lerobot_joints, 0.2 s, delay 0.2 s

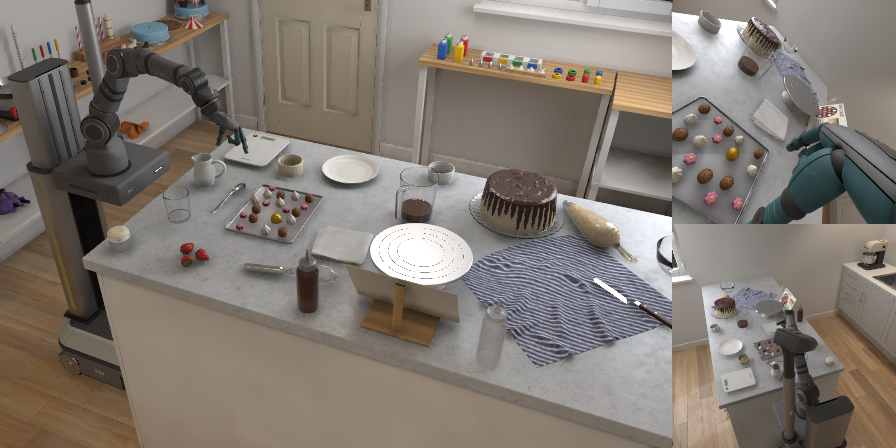R joints -17 23 -33 73 19 51 -12, 599 -44 248, 0 0 -100, 100 -8 0, 61, tips 13 -10 103, 13 89 104, 5 37 63. Torso joints 577. Base. Camera 1553 -1508 1162, -32 76 -57, 92 40 1
{"j1.pos": -17.2, "j2.pos": 23.1, "j3.pos": -33.0, "j4.pos": 72.9, "j5.pos": 19.5, "j6.pos": 51.1, "j7.pos": -12.1, "grip.pos": 75, "thumb_x.pos": 12.8, "thumb_y.pos": -10.4, "thumb_z.pos": 103.3, "index_x.pos": 13.0, "index_y.pos": 89.0, "index_z.pos": 103.6, "middle_x.pos": 4.7, "middle_y.pos": 36.8, "middle_z.pos": 62.9, "t1.pos": 576.6, "forward.pos": 0.0, "left.pos": 0.0, "turn_left.pos": 0.0}

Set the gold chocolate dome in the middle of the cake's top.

{"j1.pos": -17.1, "j2.pos": 23.1, "j3.pos": -33.0, "j4.pos": 72.9, "j5.pos": 19.6, "j6.pos": 51.1, "j7.pos": -12.3, "grip.pos": 75, "thumb_x.pos": 12.6, "thumb_y.pos": -10.5, "thumb_z.pos": 103.3, "index_x.pos": 13.0, "index_y.pos": 88.6, "index_z.pos": 103.6, "middle_x.pos": 4.7, "middle_y.pos": 36.8, "middle_z.pos": 62.8, "t1.pos": 576.6, "forward.pos": -0.4, "left.pos": 48.7, "turn_left.pos": 0.1}
